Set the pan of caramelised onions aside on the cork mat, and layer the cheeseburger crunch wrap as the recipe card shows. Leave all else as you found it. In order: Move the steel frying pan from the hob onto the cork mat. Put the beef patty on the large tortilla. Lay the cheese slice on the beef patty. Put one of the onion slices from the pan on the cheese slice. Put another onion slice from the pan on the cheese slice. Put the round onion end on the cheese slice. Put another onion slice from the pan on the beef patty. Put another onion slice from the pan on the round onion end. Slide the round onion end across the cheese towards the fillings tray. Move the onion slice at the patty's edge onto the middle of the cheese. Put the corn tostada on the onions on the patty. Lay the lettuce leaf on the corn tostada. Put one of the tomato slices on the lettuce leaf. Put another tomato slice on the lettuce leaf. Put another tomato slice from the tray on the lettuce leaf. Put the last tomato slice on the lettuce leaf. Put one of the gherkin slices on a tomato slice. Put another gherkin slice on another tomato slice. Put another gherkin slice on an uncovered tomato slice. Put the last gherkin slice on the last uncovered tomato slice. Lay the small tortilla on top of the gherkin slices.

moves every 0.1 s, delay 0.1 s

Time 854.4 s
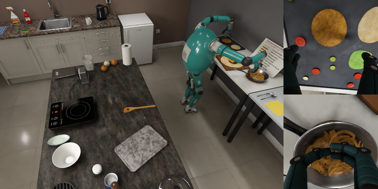C543 R819807667499600499573501569000t500492629i512506630m488506630e757743627 L805792868499600500536501407126t500584640i512418641m488417642e731734870

R500498500
R500497500
R500494500
R501490500
R502486499
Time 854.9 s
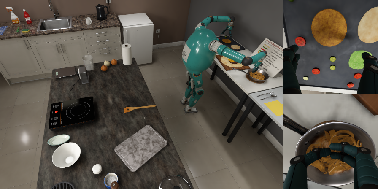C543 R819804667499600499573501569000t500492629i512506630m488506630e757742627 L805792868499600500536501407126t500584640i512418641m488417642e731734870

R503483498
R505478496
R506477495
R504485497
hold
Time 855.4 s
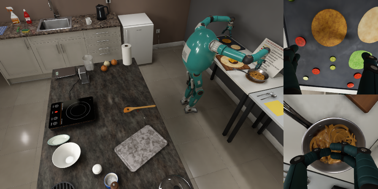C543 R821795666500600500573501568000t500492629i512506630m488506630e757739627 L805792868500600500536501407126t500584640i512418641m488417642e731734870

R500500500
hold
R499502500
R496514501500501500500t500497500i500502500m500502500
R494527502500502500500t500494501i500507501m500507501
R494530503500502500500t500491501i500509501m500509501
